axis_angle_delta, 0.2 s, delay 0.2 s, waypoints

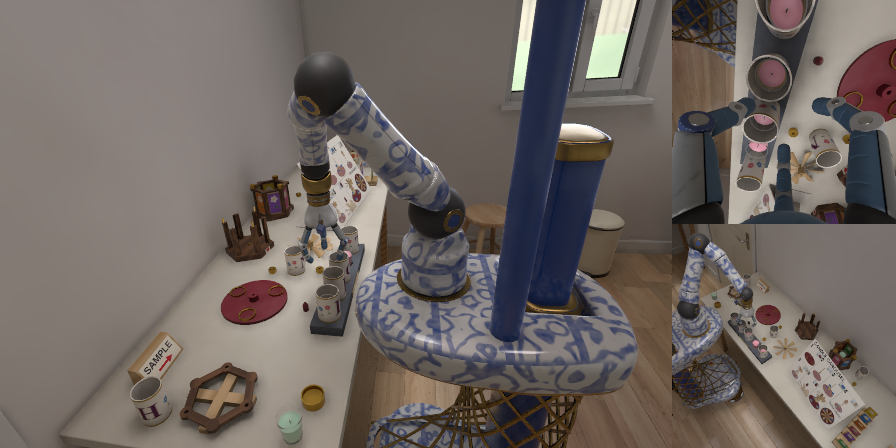R 341 -133 964, 0 3 -100, 96 -28 -1, 73, tips 0 -45 147, 38 22 147, -39 22 146. Base. Camera 108 697 1491, 20 -87 -46, -98 -18 -8

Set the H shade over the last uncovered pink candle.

position: 7.9 11.9 -0.1; rotation: 0.22 -0.63 -0.74 1.0; gripper: 7.4; thumb: 0.0 0.0 0.0; index: 0.0 -0.1 0.0; middle: 0.0 0.0 0.0
base: 0.0 0.0 0.0
